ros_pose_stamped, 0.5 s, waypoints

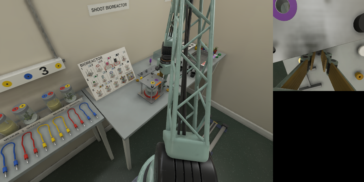R 496 -542 25, 0 0 -100, 94 -34 0, 22. Base. Camera 41 155 738, 54 -48 -69, -67 -74 0
pose: {position: {x: 0.4956, y: -0.5415, z: 0.0246}, orientation: {x: 0.819, y: 0.574, z: 0.000, w: 0.000}}
gripper: {position: 0.0220}
base: {forward: 0.0000, left: 0.0000, turn_left: 0.000}

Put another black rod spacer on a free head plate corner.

pose: {position: {x: 0.4956, y: -0.5416, z: 0.0467}, orientation: {x: 0.819, y: 0.574, z: 0.000, w: 0.001}}
gripper: {position: 0.0123}
base: {forward: 0.0000, left: 0.0001, turn_left: 0.000}
